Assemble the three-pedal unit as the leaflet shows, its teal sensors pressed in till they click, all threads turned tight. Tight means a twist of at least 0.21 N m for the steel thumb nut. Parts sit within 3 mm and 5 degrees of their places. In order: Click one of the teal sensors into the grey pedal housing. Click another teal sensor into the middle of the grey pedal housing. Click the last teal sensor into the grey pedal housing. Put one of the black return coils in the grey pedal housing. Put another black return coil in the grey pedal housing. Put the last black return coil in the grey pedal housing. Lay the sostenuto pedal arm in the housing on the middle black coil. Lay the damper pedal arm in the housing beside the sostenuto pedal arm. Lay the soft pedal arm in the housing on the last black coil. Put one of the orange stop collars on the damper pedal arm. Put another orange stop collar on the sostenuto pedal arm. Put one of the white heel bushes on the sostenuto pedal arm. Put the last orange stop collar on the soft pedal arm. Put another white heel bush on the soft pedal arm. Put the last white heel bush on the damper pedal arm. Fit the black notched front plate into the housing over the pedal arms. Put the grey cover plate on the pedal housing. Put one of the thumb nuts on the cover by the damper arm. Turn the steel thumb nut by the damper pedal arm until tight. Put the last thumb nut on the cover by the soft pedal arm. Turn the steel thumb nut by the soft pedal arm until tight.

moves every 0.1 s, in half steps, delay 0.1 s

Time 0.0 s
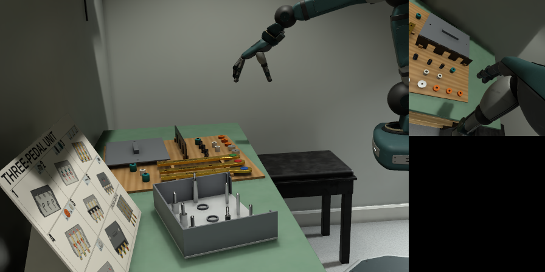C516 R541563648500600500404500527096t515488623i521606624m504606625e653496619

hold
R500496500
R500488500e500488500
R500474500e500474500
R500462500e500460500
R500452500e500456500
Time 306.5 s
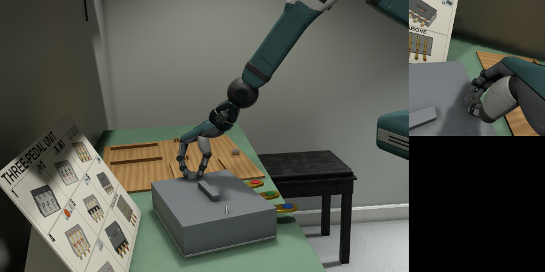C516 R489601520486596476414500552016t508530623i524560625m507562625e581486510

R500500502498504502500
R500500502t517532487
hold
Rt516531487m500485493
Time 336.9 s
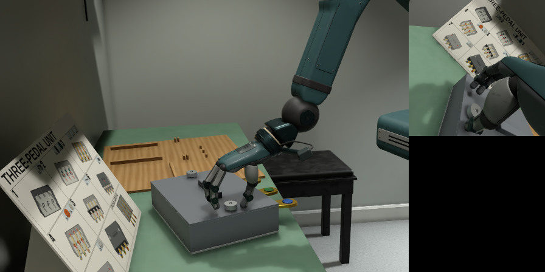C516 R508600466475597495405474481054t496503622i524572625m506572625e588478485

R502500496t515518502
Rt516517501
R500490498t510510500
R500474498t505503500
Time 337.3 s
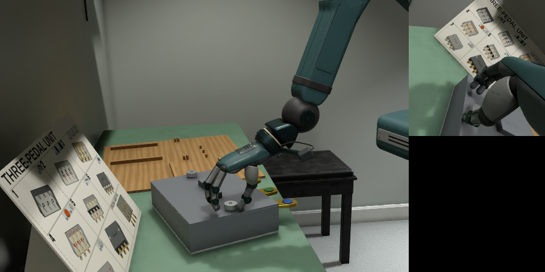C516 R508600465475597495405474481038t511519624i524572625m506572625e588478485

R502476500t501500500
R500488502t499499500
hold
hold
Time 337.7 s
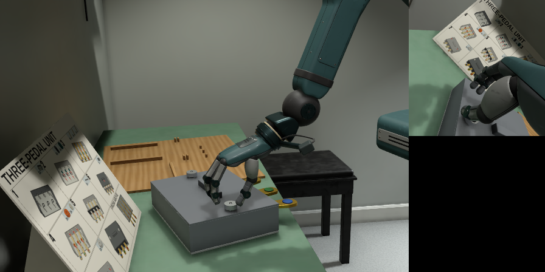C516 R508596464475597495405474480035t516522624i524572625m506572625e590476485

hold
hold
R502512500
R506526500
R506524500
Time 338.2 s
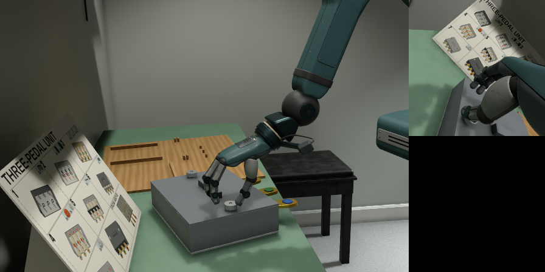C516 R508597464475597495405474480035t516522624i524572625m506572625e590476485

hold
hold
hold
hold
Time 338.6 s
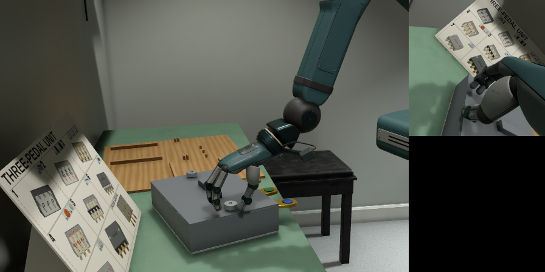C516 R509600464475597495405474480035t516522624i524572625m506572625e588478485

hold
R500500502
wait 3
R500500504506496498500
R500502506512492493500
R501502510519486489500
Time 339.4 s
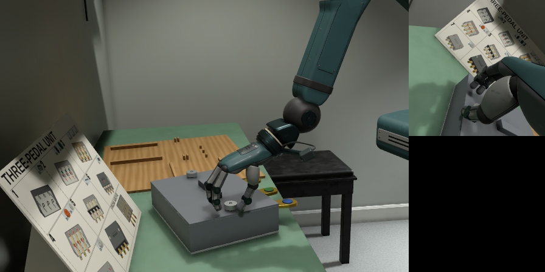C516 R509600465475597496405475479035t516522624i524572625m506572625e588478485

R501502510523482486500
R501502512525480488500
R501502512525478490500
R503502510523478490500
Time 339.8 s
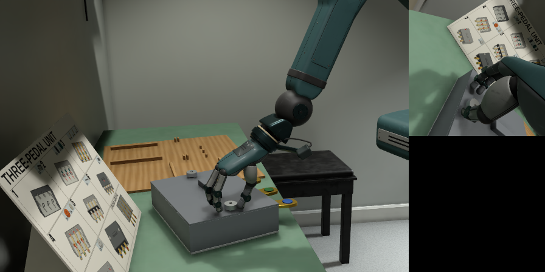C516 R509601467483598508407487466035t516522624i524572625m506572625e589477485

R503502508522478493500
R502502506518482495500
R500502506512486497500t500504500i500495500m500495500
R500500504508490499500
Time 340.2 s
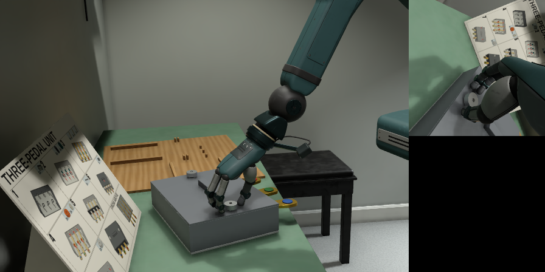C516 R510601470486597521413498451035t516522624i524572625m506572625e589477486

R502500502506494502500t500504500m500495500
R502502500t499504500i500495500m500495500
Ri500495500m500495500
R500502500500500500500t500501500m500495500
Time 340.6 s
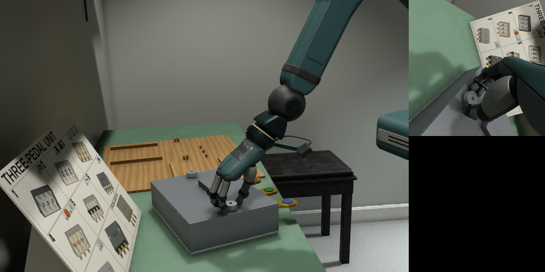C516 R510601470484596525416500446026t515526624i524567625m506566625e589477486

Rt500499500i500495500m501500500
Ri500495500m500501500
R502502502500502498500i500495500
R500502502494510494500t501514497i499495498m499493498
R498502504487520491500t502527491i498488495m499486494
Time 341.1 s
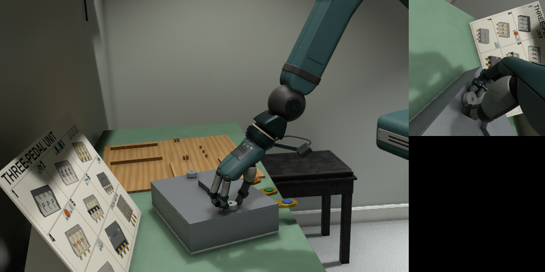C516 R510601470485596524415500447023t515525624i524562626m506565626e589477486

R498502506481528489500t504536485i497483492m499482491
R498500506477534489500t503528490i497487495m500486494
R496500506475538492500t503523492i497489496m500488495
R496500506474538494500
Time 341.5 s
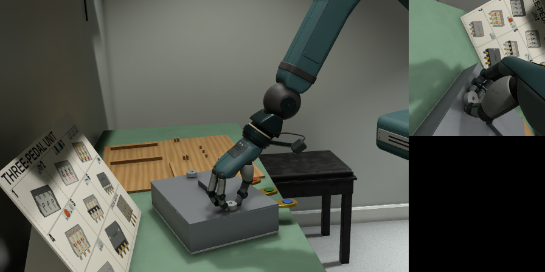C516 R510601470494599514407500463018t514529624i524561625m505562625e589477486

R498500506476536494500t504525491i498488496
R498500506476536496500t504528489i498486495m500486494
R500500506476536498500t504523492i498488496m500489496
R500500506474536500500t504525491m500488495
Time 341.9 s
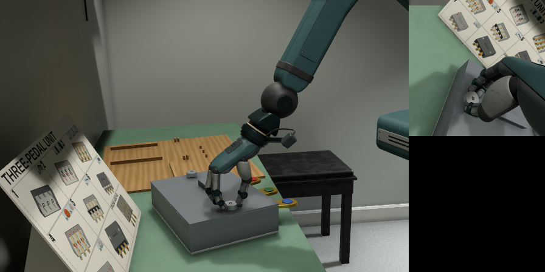C516 R510601471501600495400500491018t514529624i525561625m506562624e588477488

R500500506476534502500t505528489i497486494m499486494
R500500506476532502500t505531487i496484493m499485493
R502502504478528503500t505533486i496483493m499484493
R502500504480524503500m500485494
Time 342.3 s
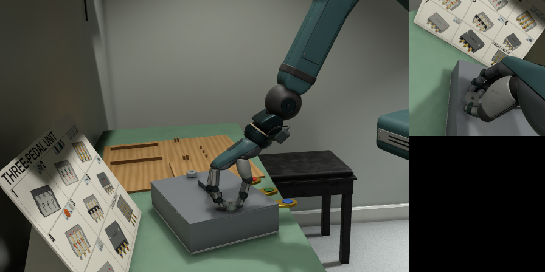C516 R510601471498598480401500512017t514529624i524561625m505562624e588477489

R500500504488516503500
hold
R500500502
R500500502500500500500
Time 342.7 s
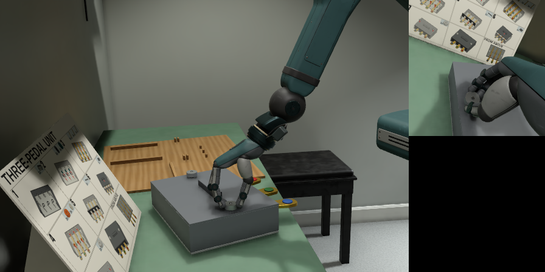C516 R510601471493596472403500523017t514529624i524562625m505561624e588477489

Rt504525491i498486495m500489496
R500500502498502500500t501509498i499495499m500496499
Rt500499500i500501500m500501500
Rt500497500i499503500m500503500
Rt500496500i499505500m500505500
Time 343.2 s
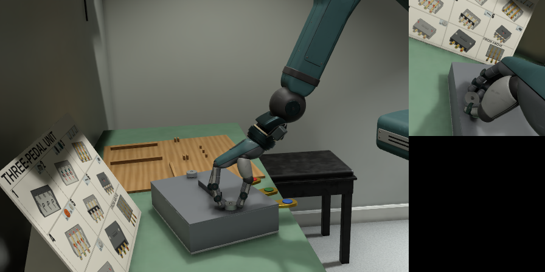C516 R510601471493595471403500524021t514527624i524563626m505562624e588477489

Rt501493500i499509499m501510501
R500500500502498500500m501507501
R500500498510488499500t501497500i500504500m501506501
R498500496522472497500m501504501
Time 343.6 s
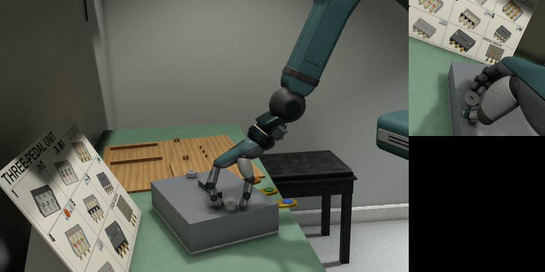C516 R510601471493596472403500523035t515521624i523572625m506570624e588477489

R497498492538452498500t500501500
R499498488548436499500
R501498488552426505500m500499500
R503500490551426511500
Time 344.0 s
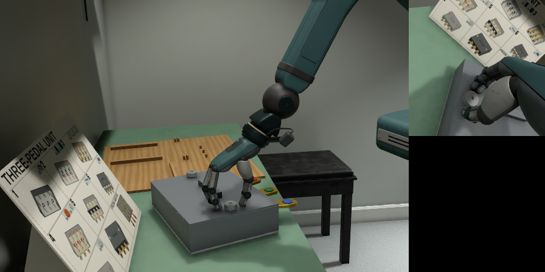C516 R510601471499600503402500480036t515521624i523572626m506573625e588477487

R503500492543438513500
R506500494531454514500t500504500i501494500m500495500
R504500496519474509500
R502502498508488505500t500504500i500494500m500495500
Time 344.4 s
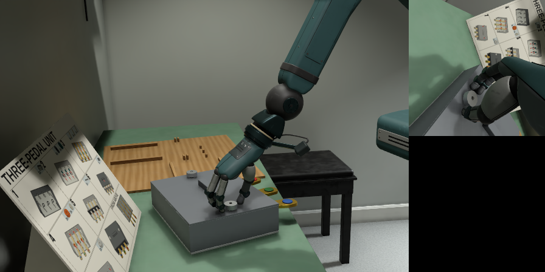C516 R510601470486596524415500448029t515524624i524568626m506569625e589477486

Rt500503500i500494500m500495500
Rt500503500i500494500m500495500
Rt500498500i500494499m500495500
Rt500498500i500498499m500495500
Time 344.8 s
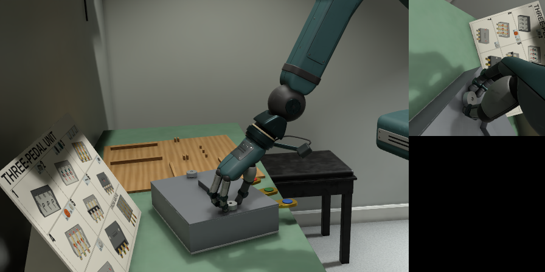C516 R510601470484596524416499446023t515525624i524563626m506564625e589477486

Rt500501500i500497499m500499500
R502502502500502498500t501515497i499492498m500494497
R502502502494510494500t503528491i497485495m499489494
R500502504487520491500t504535486i496481493m499484492
R498500504481528489500
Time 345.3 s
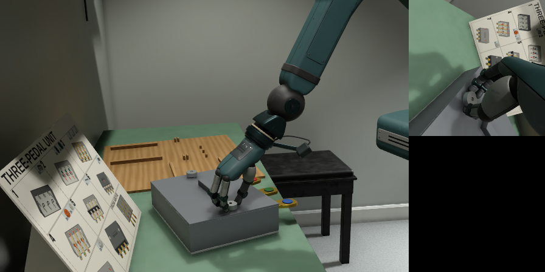C516 R510601470487597522413500450019t514528624i524562625m506561625e589477486

R498500506477534489500t506534486i497480492m500484492
R499500508475538492500
R499500508473538492500
R501500508474538494500
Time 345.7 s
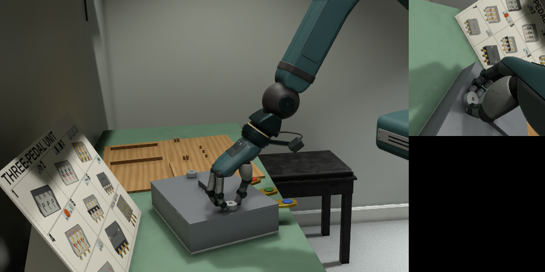C516 R510601470497600508404500472018t511528624i525560625m508562624e588477487

R501500508476536496500
R503500508476536498500t512534486i496483493
R503500508474536498500
R503502508474534500500t515533486i495483493m497482492
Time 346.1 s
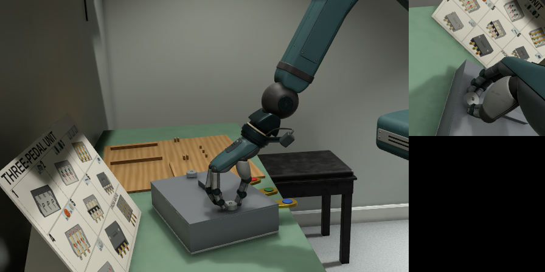C516 R510601470500600493400500494016t508529623i525559625m509562624e588477488

R502502506476532502500
R502502506478530501500
R502502506480526503500t516532486i496481492
R502502504488516503500
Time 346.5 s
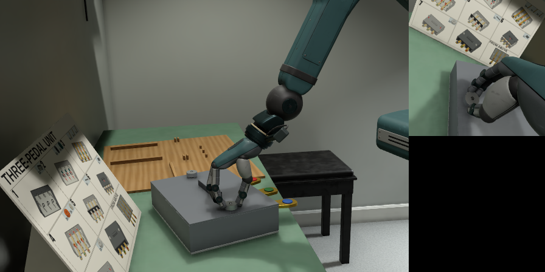C516 R510601471496597477401500516016t508530623i524560625m509562625e588477489

Rt517533486
hold
Rt518532486m496481491
Rt514525491i497485494m497485494
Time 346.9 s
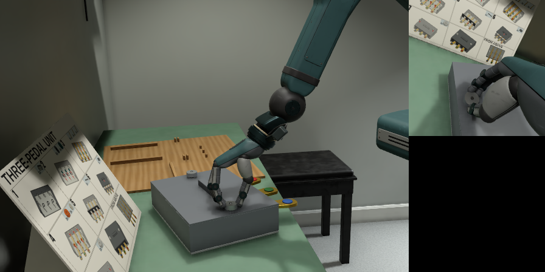C516 R510601471493596472403500523017t509530623i524561626m508562625e588477489

R500502502498502500500t505509498i499495498m500495498
R500502502498504500500t499499500i500501500m503502500
Rt499497500i500503500m501504500
Rt499495500i500505500m502505500
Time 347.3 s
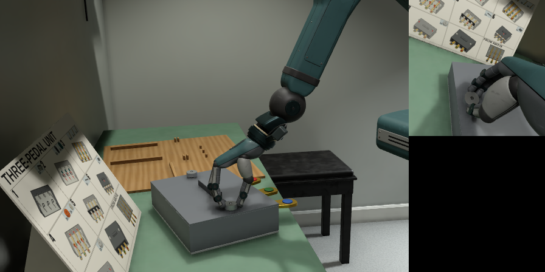C516 R510601471493595471403500524020t509528623i524563626m508563625e588477489

R500500500t503491500i500511499m501510500
R500500500502498500500t505494501i500509500m500511501
R500498498510488497500t505497501i500505500m498510501
R498498496522472497500t504500501m498505501
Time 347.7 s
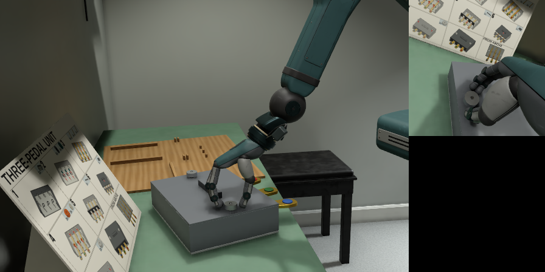C516 R510601471493596472403500523037t512521624i524573625m508573625e588477489

R497498492536452498500i500499500m498503501
R499500488548436501500t501501500m499497500
R501498488553426507500m500496500
R503500490553426511500
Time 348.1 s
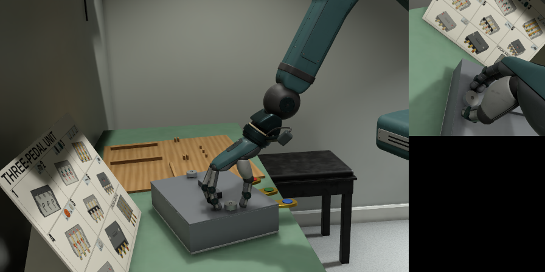C516 R510601471500600493400499493038t515521624i524572626m506576626e588477488

R503500492543438513500m500498500
R503500492531456512500t500504500i500494500m500495500
R504500496519474509500m500495500
R502502498508488505500t500504500i500494500m500495500
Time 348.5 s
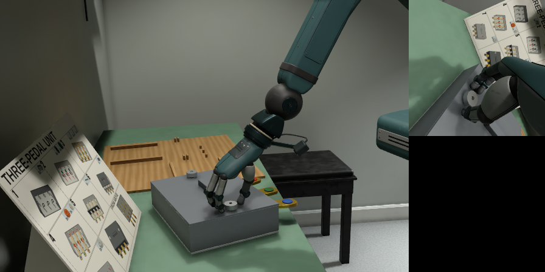C516 R510601470488597521413500451034t515522624i524571626m506572626e589477486

R502502500504496502500t500504500i500494500m500495500
Rt500501500i500494500m500495500
Rt500499500i500494500m500494500
Ri500498500m500494500
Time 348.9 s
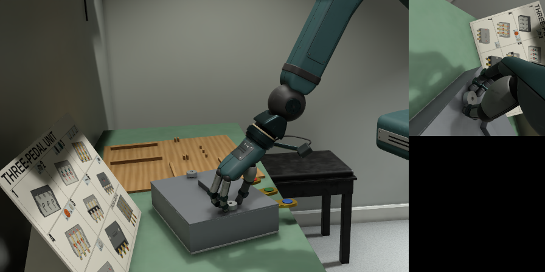C516 R510601470484596525416500446023t515525625i524563626m506564626e589477485

Rt500501500i500497500m500499500
R502502502498502498500t501515497i498492497m500494497
R500502502494510494500t503528491i497486495m499488494
R498502504485520491500t504536485i497481492m499483491
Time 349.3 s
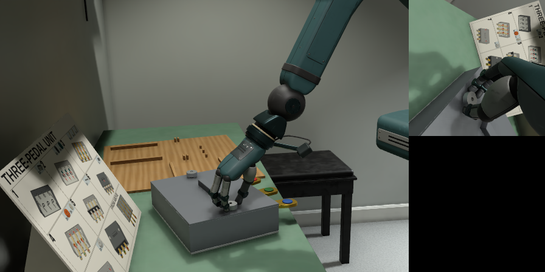C516 R510601470486596523414500448019t515527624i524561626m506562625e589477486

R498500506479530489500
R498500506477534489500t504532488i497482493
R498500506475536492500t505532487m498482492
R499500508475538492500t506534486i495482493m498481491
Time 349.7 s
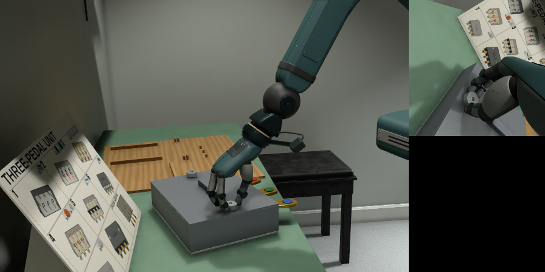C516 R510601470496599512406500465018t512528624i525559625m507562625e589477486

R499500510474538494500t508534485i496483493
R499500508474538496500t509534486
R501500508474536498500
R501500508476536500500
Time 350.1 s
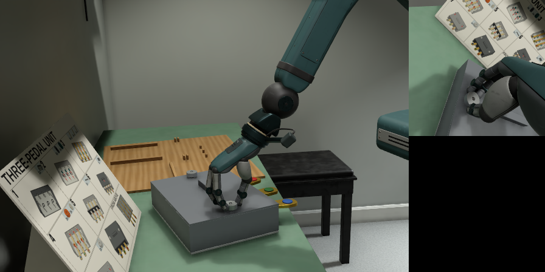C516 R510601470500600493400500494015t508530623i525559625m505562625e588477488

R501500510476534500500t514533486i495483492
R501500510476534502500
R503502510476530504500
R503502510480526503500t517532486i495482492
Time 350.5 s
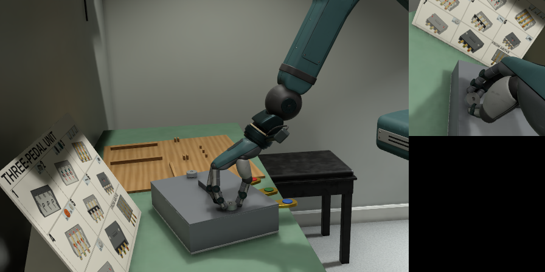C516 R510601470496597477401500516015t507530623i525559625m505562625e588477489

R503502508488516501500
R500502506494508500500
Rt518532486i494480491
hold
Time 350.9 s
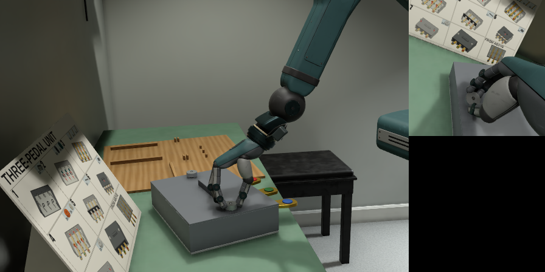C516 R510601471494596472403500522015t507531623i526559626m505562625e588477489

Rt514525492i495485494m500485494
R500500506498504500500t505509498i498495498m500495498
Rt500499500i500501500m500501500
R500502506498504500500t500497500i500503500m500503500
R500502504t500495500i500504500m500505500
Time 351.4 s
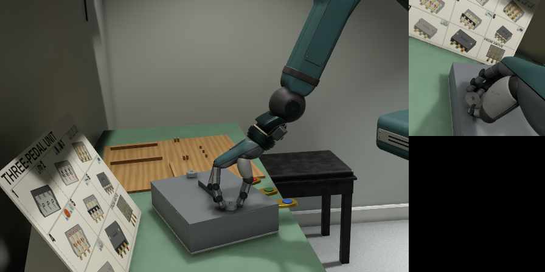C516 R510601471493596471403500524019t507529623i527561626m506563625e588477489

Rt504491500i499512499m500511500
R500500500502498500500t506493501i498513499m500512501
R500500498510488499500t506497501i498507499m501511501
R498500494522472497500t504500501i498501500m501508501
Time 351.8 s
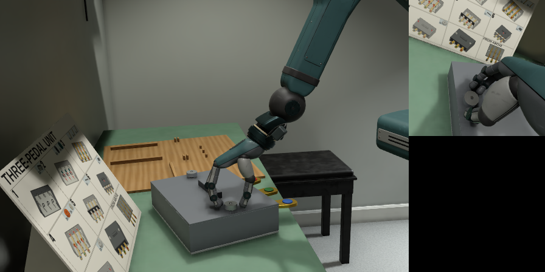C516 R510601471494596473402500521038t513521624i525574625m506574625e588477489

R497498492536452498500
R499498490548436499500
R501498488553426507500i500499500m500497500
R503500488553426511500m500494500
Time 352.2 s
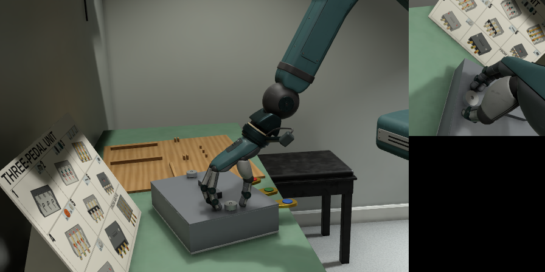C516 R510601471500600498401500487039t514521624i524572625m507579625e588477488

R503500490543438513500t501500500m500494500
R504500494531456512500t501505500i500495500m500495500
R504500496519474509500t501504500m500495500
R502502498508486505500t500504500i500495500m500495500
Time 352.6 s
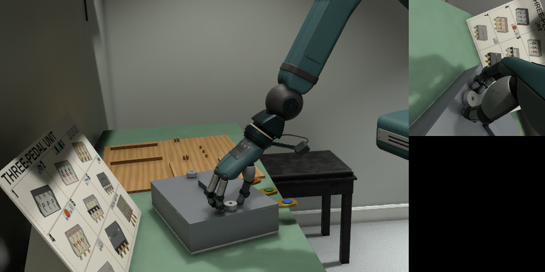C516 R510601470487596523414500449032t515524624i524570625m507572625e589477486

Rt500504500i500495500m500495500
Rt500499500i500495500m500495500
Ri500495500m500495500
Ri500495500m500495500
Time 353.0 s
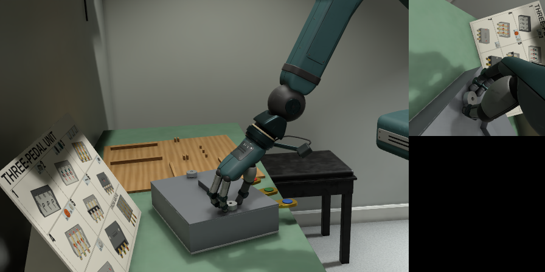C516 R510601470484596525416500446025t515525624i524564625m507565625e589477485

Ri500495500m500495500
R502502502500502498500i500494500m500495500
R502502504494510494500t500506499i499496499m500497499
R500502504485520491500t502520495i498491497m499492496
R500502506479530489500t503532488i497485493m499486492
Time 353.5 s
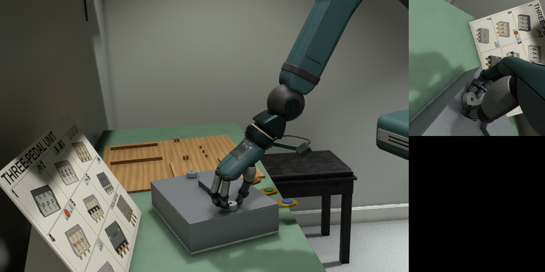C516 R510601470486596523414500448022t515524624i524561626m507561626e589477486

R499500508477534489500t504535486i497482492m499483491
R499500508475536490500t505534486i497482492m499482491
R499500508473538492500
R501500508474540494500i496483493
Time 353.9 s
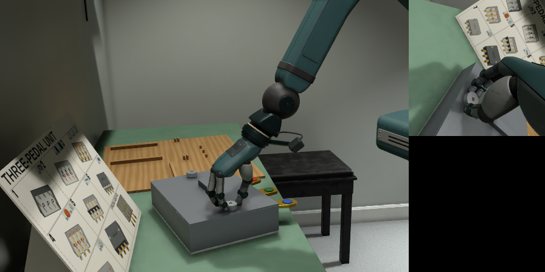C516 R510601470496599511405500468018t513528624i524559625m508562625e589477487

R501500508474538496500m497481491
R501500510474538498500
R501500512474536498500t511533487
R503502512474536500500
